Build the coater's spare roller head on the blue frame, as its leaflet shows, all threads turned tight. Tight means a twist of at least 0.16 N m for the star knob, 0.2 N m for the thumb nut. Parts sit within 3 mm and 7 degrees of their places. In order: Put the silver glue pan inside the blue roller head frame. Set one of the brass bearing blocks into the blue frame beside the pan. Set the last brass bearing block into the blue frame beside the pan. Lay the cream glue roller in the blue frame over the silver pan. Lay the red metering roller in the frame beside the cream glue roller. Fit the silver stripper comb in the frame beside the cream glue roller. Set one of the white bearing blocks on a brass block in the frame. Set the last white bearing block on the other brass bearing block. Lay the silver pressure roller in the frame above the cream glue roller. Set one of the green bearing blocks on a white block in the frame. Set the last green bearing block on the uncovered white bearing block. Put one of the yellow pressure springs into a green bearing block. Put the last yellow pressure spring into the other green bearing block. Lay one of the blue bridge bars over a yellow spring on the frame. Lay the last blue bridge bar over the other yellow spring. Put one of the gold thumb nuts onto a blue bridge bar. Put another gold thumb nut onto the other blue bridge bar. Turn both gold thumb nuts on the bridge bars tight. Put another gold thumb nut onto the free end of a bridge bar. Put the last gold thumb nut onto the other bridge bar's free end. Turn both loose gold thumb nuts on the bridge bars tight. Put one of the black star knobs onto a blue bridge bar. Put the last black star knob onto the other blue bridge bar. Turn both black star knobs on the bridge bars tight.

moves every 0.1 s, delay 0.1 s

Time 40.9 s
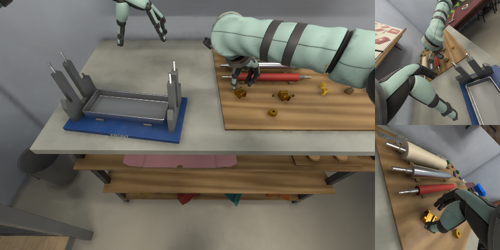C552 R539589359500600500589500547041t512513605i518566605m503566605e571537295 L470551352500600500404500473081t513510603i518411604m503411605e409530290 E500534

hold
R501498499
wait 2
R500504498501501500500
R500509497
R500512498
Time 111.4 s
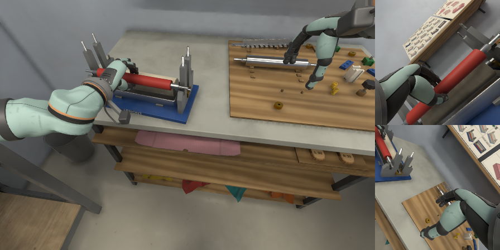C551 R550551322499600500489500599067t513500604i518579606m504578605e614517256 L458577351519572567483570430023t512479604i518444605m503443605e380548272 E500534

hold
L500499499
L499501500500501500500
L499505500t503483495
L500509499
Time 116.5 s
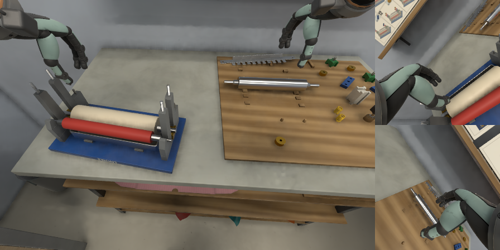C551 R554552340505600500490500599067t513500604i518579606m504578605e609518266 L442552323500600500490500401036t513485605i518436605m503437605e377519258 E500534

B545500487
B538500490
B529501492
B518501494
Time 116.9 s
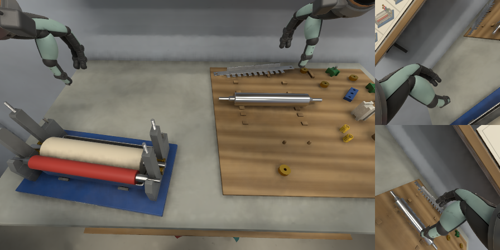C552 R554552339505600500490500599067t513500604i518579606m504578605e609518264 L441552322500600500490500401036t513485605i518436605m503437605e377518256 E500534

B508500498
hold
hold
hold
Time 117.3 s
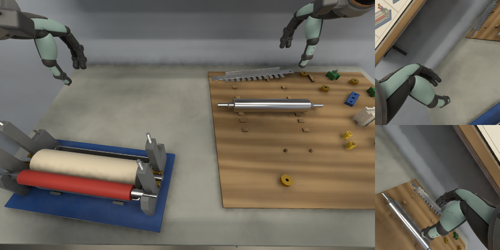C551 R554552339505600500490500599067t513500604i518579606m504578605e609518265 L442552322500600500490500401036t513485605i518436605m503437605e377519257 E500534

hold
hold
Ri500501500m500501500
Rt500496500i501504500m500503500
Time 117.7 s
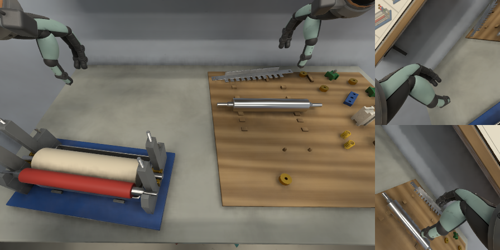C551 R554552340505600500490500599067t513500604i518579606m504578605e609518266 L441552323500600500490500401036t513485605i518436605m503437605e377519257 E500534

Rt500493500i501508499m501507500
Rt500491499i502507499m501509500
Rt500493499i501506499m501508500
hold
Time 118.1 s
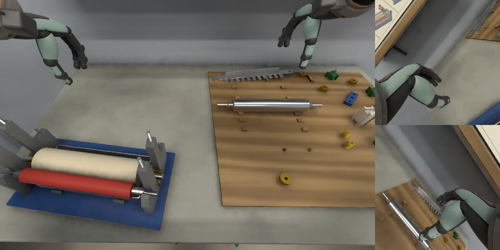C551 R554552340505600500490500599079t513493604i519586605m505584606e609518266 L441552323500600500490500401036t513485605i518436605m503437605e377519258 E500534

hold
hold
R500502501t500502501i500498501m500499500
R501508504t500508501i500493501m500493500
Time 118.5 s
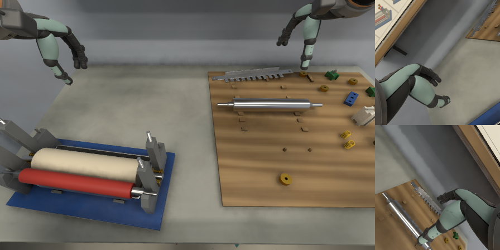C551 R554552340505600500490500599081t513489603i520589604m505589606e609518266 L442552323500600500490500401036t513485605i518436605m503437605e377519258 E500534

R502517510t500512501i500488501m500489500
R502525516t500512501i500488500m500489500
R502534521500501500500i500490500m500489500
R503541525t500506500i500489500m500489500
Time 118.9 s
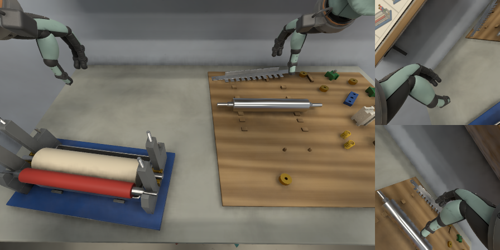C551 R554562346505600500490500600063t513501606i520576605m505578606e608521269 L441552323500600500490500401036t513485605i518436605m503437605e377519258 E500534

R503541530t500503498i500488500m500488500
R503537534t500507499i500489500m500488500
R502530539501501500500t500509500i500488500m500488500
R501522543t500510500i500495500m500489500
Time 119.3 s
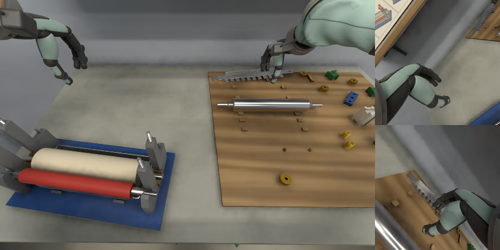C551 R556579361505600499491501600044t513508605i520563606m505564606e603530277 L442552323500600500490500401036t513485605i518436605m503437605e377519257 E500534

R501514546t500511500i500494500m501494500
R500509546502500500500t500510500i500496500m501496500
R500506539t500501499i500496499m500497499
R500504529t500505499i500495499m500495499
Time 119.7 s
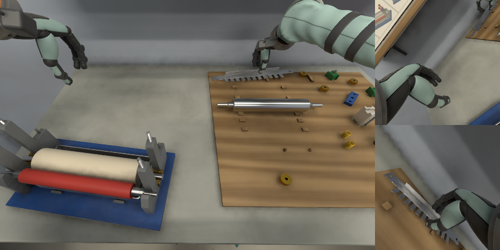C551 R556586381504600499491501600024t513519605i520556606m506556606e590539289 L442552323500600500490500401036t513485605i518436605m503437605e377519257 E500534

R500503518t500504500i500499500m500499500
R500503508t500505500i500499500m500499500
R500501502t499500500i500502500m500502500
Rt500501500
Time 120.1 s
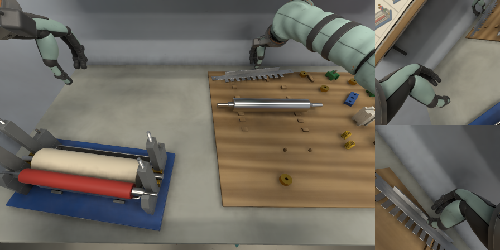C551 R556589388504600500491500600018t513523604i520554605m506553605e579543294 L442552322500600500490500401036t513485605i518436605m503437605e377519257 E500534

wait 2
Rt500501500
hold
R501498498
hold
R501498497
hold
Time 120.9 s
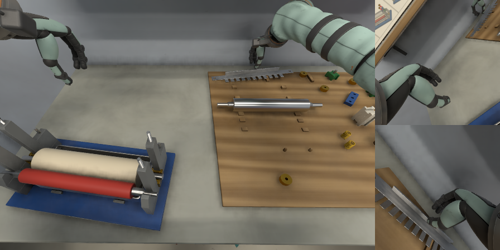C551 R556589388505600501491500600019t513524604i520555605m506555605e579543294 L442552323500600500490500401036t513485605i518436605m503437605e377519257 E500534

R501498498
hold
R499501497
R498505495500499501500
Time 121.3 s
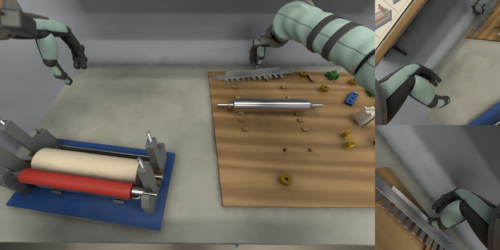C551 R556589388505600501491500600019t513524604i520555605m506555605e579543294 L442552323500600500490500401036t513485605i518436605m503437605e377519257 E500534

R499509495e499504502
R500513497500499500500e496505502
R500511498
hold
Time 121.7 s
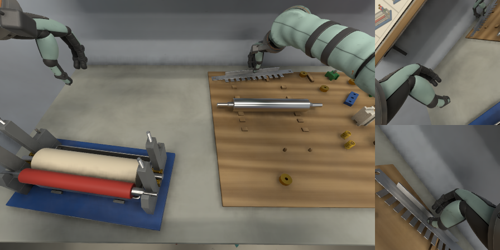C551 R556593387504600501490500600019t513524604i520555605m506555605e580544293 L442552323500600500490500401036t513485605i518436605m503437605e377519257 E500534

hold
hold
Rt500505500i500496500m500495500
hold
hold
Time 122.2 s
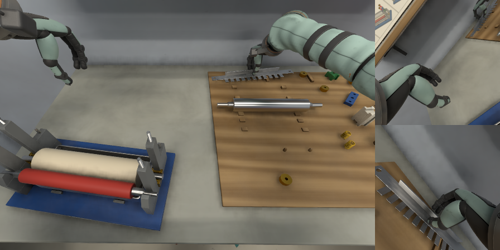C551 R556595387504600500490500599018t513524604i520555605m506554605e580545293 L442552323500600500490500401036t513485605i518436605m503437605e377519257 E500534

Rt500504500i500496500m500495500
Rt500504500i500496500m500495500
Rt500504500i500496500m500495500
Rt500504500i500496500m500495500
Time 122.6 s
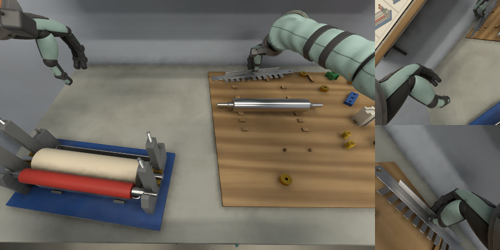C551 R556595387504600500490500599006t513530604i520550605m506548605e580545293 L442552323500600500490500401036t513485605i518436605m503437605e377519257 E500534

Rt500504500i500496500m500495500
Rt499500500i500496500m500499500
Ri500495500m500500499
Rt500506498i500499499m499496498
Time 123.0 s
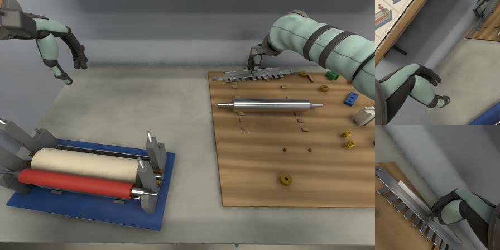C551 R556595387504600500490500599001t513532605i520545605m506544606e580545293 L442552323500600500490500401036t513485605i518436605m503437605e377519257 E500534

Rt501512496i499497498m499494497
Rt502517494i498496497m499492497
Rt502515494
hold
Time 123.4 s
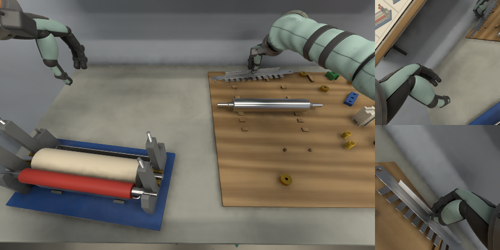C551 R556595387504600500490500599000t513533604i520544605m505544605e580545293 L442552323500600500490500401036t513485605i518436605m503437605e377519257 E500534

Rt501513495
R500497498m499492496 L500497499
R500495498 L500495499
R500490497 L497495503
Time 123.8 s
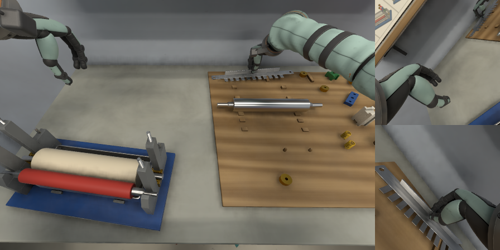C551 R556595387504600500490500599000t513533604i519545605m505544606e580545293 L441552323500600500490500401036t513485605i518436605m503437605e377519257 E500534

R500484496 L492497510
R500481491500501500500 L485499519
R500481482500502501500 L479500527
R500483471500503501500 L478500529
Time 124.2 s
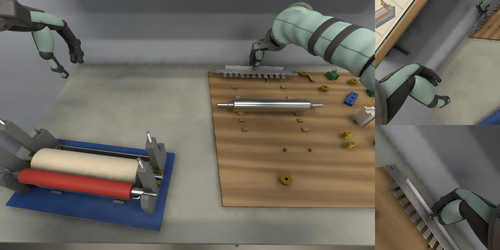C551 R556590386504600501491500600000t513533604i519545605m504543605e582542292 L438551328500600500489500401036t513485605i518436605m503437605e377520258 E500534

R501487461500504501500 L481500525
R499488455499505501500 L487500517
R494487452499505501500 L493499508
R485484454499505501500 L497499502
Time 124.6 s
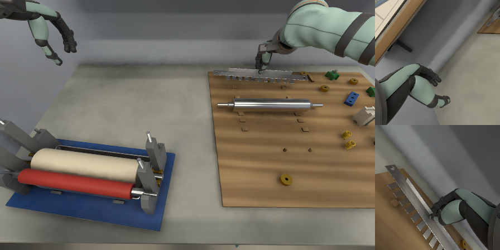C551 R555584371503600501496499600000t513533604i519545605m504542605e596535284 L429552339500600499489499401036t513485605i518436605m503437605e378522260 E500534

R476482460499505501500e504483492
R468480468499504501500e494482499
R462479475e484484507
R459479480499502500500t499514495m500495497e478485511
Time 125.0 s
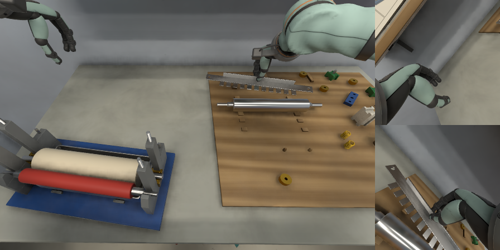C551 R546578354502600501503499600000t513533604i519545605m504542605e600527279 L429552340500600500489500401036t513485605i518436605m503437605e378522261 E500534

R459479482499502500500e476485512 L500498499
R459478482499502501500e473484510
R460478482500502501500
R460479482500502501500
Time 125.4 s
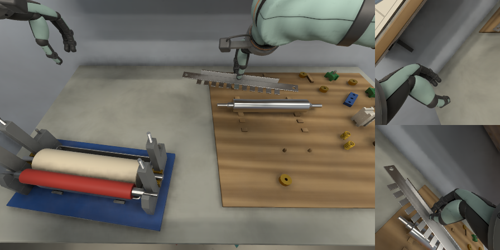C551 R528569346501600500506500600000t513533605i519545605m504543605e590520283 L429552340500600500490500401036t513485605i518436605m503437605e378522261 E500534

R460479482
R461479482499502500500
R461479482
R460479483500501501500
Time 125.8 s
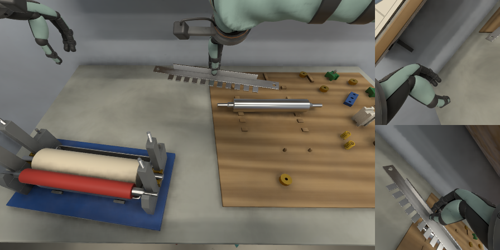C551 R510561338501600500510500600000t513533605i519545605m504543605e577512286 L429552340500600500490500401036t513485605i518436605m503437605e378522261 E500534

R461479482500502501500
R463480483500502501500
R467481485
R475485488500501501500
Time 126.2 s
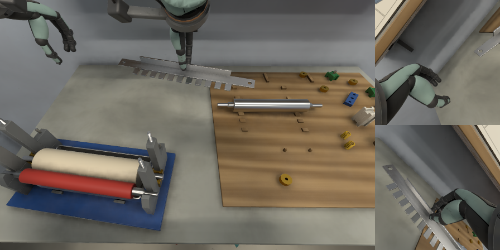C551 R492553331501600499512501599000t513533605i519545605m504543605e561505285 L429552340500600500490500401036t513485605i518436605m503437605e378522261 E500534

R484490491
R492493495
R498496497
hold
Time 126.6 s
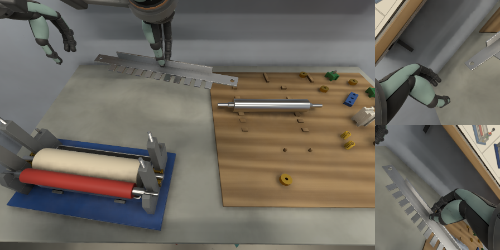C551 R484549328500600499513501599000t513533605i519545605m504543605e554502283 L429552340500600500490500401036t513485605i518436605m503437605e379522261 E500534

hold
hold
hold
hold
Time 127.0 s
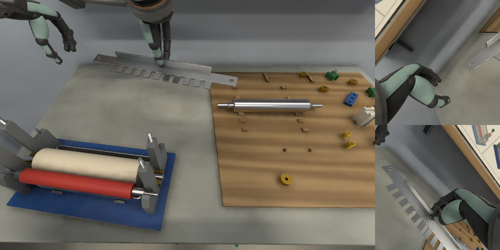C551 R484549328500600499513501599000t513533605i519545605m504543605e553502283 L429552340500600500490500401036t513485605i518436605m503437605e378522261 E500534

R502498500 L502498499
hold
hold
hold
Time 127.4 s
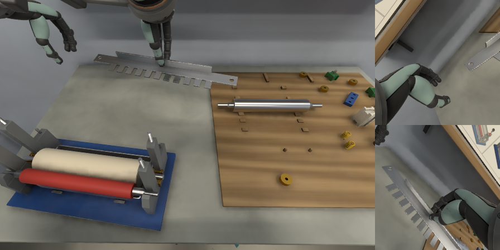C551 R484549328500600499513501599000t513533605i519545605m504543605e554502283 L429552340500600500490500401036t513485605i518436605m503437605e379522261 E500534

B498503500
B493512500
Rt498513495m500494497 B485525499
B478536499
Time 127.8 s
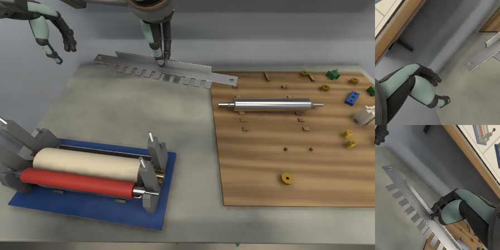C551 R483549328499600499513501599000t513533605i519545605m504543605e552502282 L429552340500600500490500401036t513485605i518436605m503437605e377522260 E500534

R494496495501500499500 B473544499
B471548499
R500498499 B471547499
B474542499
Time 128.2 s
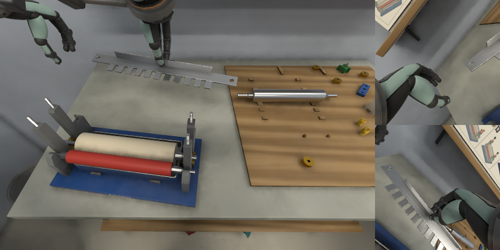C551 R484548328500600500513500599000t512533605i519545605m505543605e554502284 L429552340500600500490500401036t513485605i518436605m503437605e379522261 E500534

B479534499
B485524499
B493511500
hold
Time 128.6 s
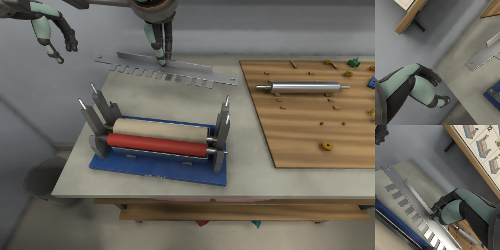C551 R485549328500600500513500599000t512533605i519545605m505543605e556502284 L430552341501600500489500401036t513485605i518436605m503437605e380522263 E500534

hold
hold
hold
hold
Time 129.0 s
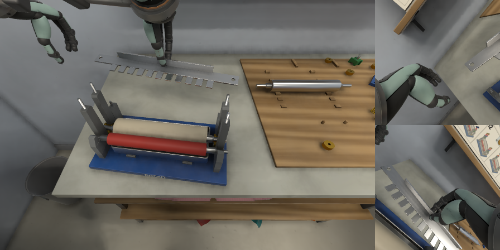C551 R484549328500600499513501599000t512533605i519545605m505543605e553502283 L429552340500600500489500401036t513485605i518436605m503437605e378522261 E500534

hold
hold
hold
hold
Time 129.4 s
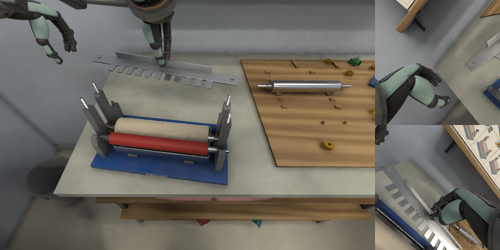C551 R484549328500600500513500599000t512533605i519545605m505543605e554502284 L429552340500600500490500401036t513485605i518436605m503437605e379522261 E500534

R500501499497498501500
R499506499494495501500
R499513501491492502500
R500519501489491502500
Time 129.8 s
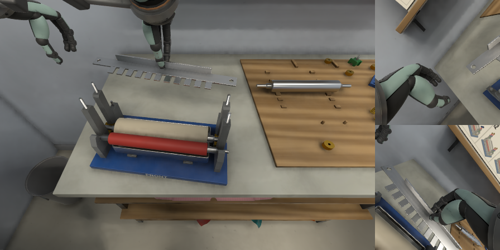C551 R484550328499600495510505599000t512533605i519545605m505543605e554504285 L429552340500600500490500401036t513485605i518436605m503437605e379522261 E500534

R500525501492494502500
R500530500496497501500
R501531498
R501530498
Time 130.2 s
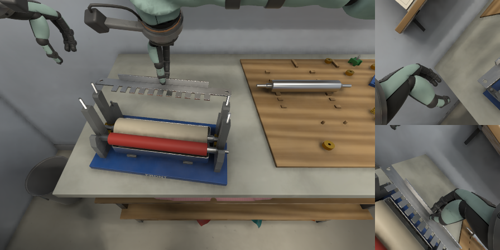C551 R483562328498599483500517599000t512533605i519545605m505543605e556512289 L429552340500600500490500401036t513485605i518436605m503437605e378522261 E500534

R501522499
R501513499
R502505499
hold
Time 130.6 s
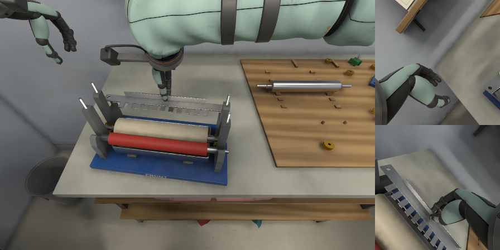C551 R483573328498599483500517599000t512533605i519545605m505543605e556517292 L429552340500600500490500401036t513485605i518436605m503437605e379522261 E500534

R501497498
hold
hold
hold
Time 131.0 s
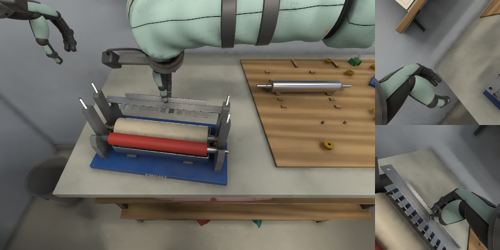C551 R483573328498599483500517599000t512533605i519545605m505543605e556517292 L429552340500600500490500401036t513485605i518436605m503437605e379522261 E500534

R501500499499500500500
R502502499
R502505499
R501507499
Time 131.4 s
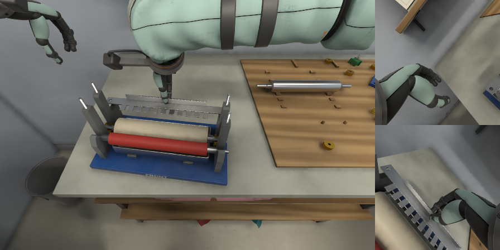C551 R483575328498598482500518598000t512533605i519545605m505543605e556518292 L429552340500600500490500401036t513485605i518436605m503437605e379522261 E500534

R501507498
R501505498
R501502499
Rt500514494
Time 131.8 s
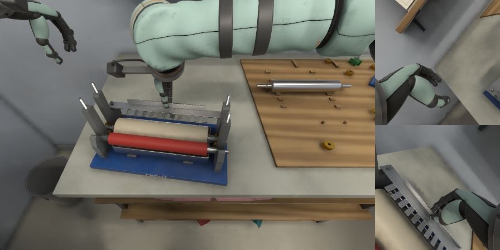C551 R483578328498598482500518598000t512533605i519545605m505543605e556520293 L429552340500600500490500401036t513485605i518436605m503437605e379522261 E500534

hold
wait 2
Rt499510496i500496498m500495497
Rt500504499i500499500m500498499
Rt500499500i500501500m500501500
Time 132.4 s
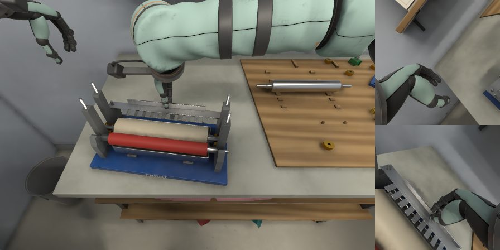C551 R483579328498598482500518598000t512533604i519545605m505543605e556520293 L429552340500600500490500401036t513485605i518436605m503437605e379522261 E500534

Rt500499500i500502500m500502500
Rt500499500i500502500m500502500
Rt500498500i500503500m500502500
Rt500496500i500505500m500506500
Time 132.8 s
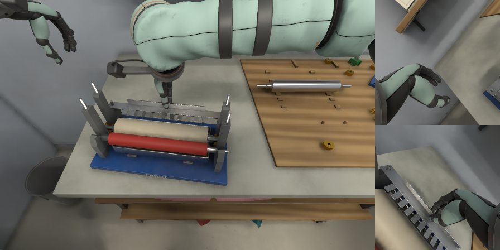C551 R483578328498598482500518598003t512531605i520547605m505545605e556520293 L429552340500600500490500401036t513485605i518436605m503437605e379522261 E500534

Ri500504500m500506500
hold
hold
hold
